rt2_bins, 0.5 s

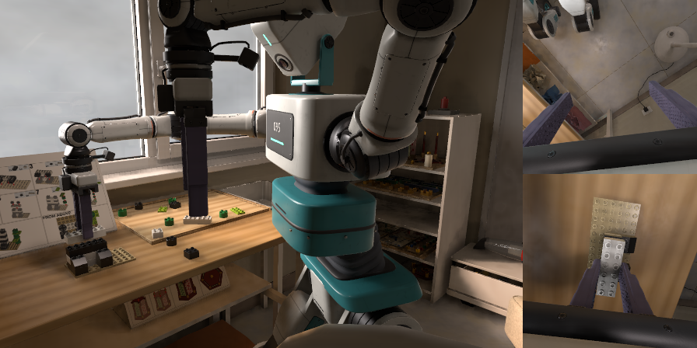R 611 -215 100, 0 0 -100, -47 88 0, 31. L 355 260 316, 0 0 -100, 0 100 0, 128. Base. Camera 393 811 467, -24 -95 -22, -97 25 0

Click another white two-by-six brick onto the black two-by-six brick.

0 128 128 125 129 128 128 254 128 128 128 128 128 128 0 128 128 128
